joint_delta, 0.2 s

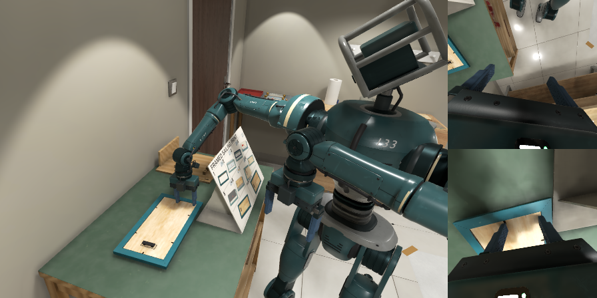R joints 55 91 -94 94 -87 52 150, 292 -530 36, -2 7 -100, -51 86 7, 64. L joints 101 11 -86 105 -78 93 -86, 351 -31 309, 0 0 -100, 0 100 0, 110. Torso joints 485. Base. Camera 818 204 744, -63 -63 -45, -73 68 6

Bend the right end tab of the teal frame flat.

R509516514514507523494500 L500500500499500500500500 B500500500
